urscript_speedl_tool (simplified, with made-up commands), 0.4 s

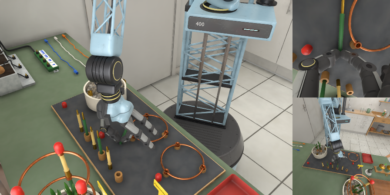R -93 647 591, 10 99 -2, 97 -10 -23, 0, tips 0 -14 176, 30 115 164, 0 6 177, -30 115 164. Camera 684, -1 62 78, 100 1 0

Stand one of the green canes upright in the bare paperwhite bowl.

speedl(in_tool([0.005, -0.010, 0.000, -0.01, 0.03, -0.24]), a=5)
rq_move(255)
set_thumb([0.000, 0.000, 0.000])
set_index([0.000, -0.019, 0.012])
set_middle([0.000, 0.000, 0.000])
set_ring([0.000, -0.019, 0.012])
